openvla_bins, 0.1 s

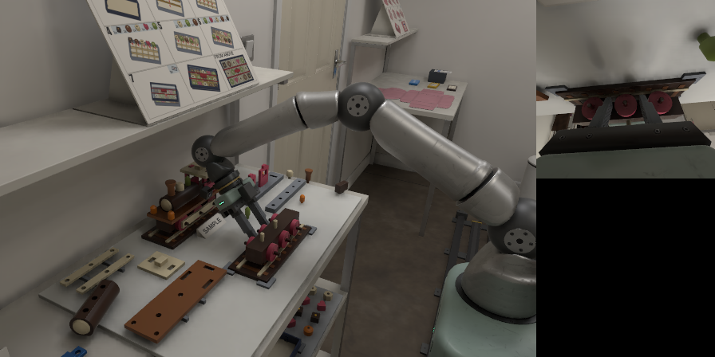R -20 124 1011, 54 84 6, 47 -36 81, 49. Base. Camera 591, 4 -90 -43

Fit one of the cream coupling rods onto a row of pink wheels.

127 125 127 128 128 128 112 128 128 128
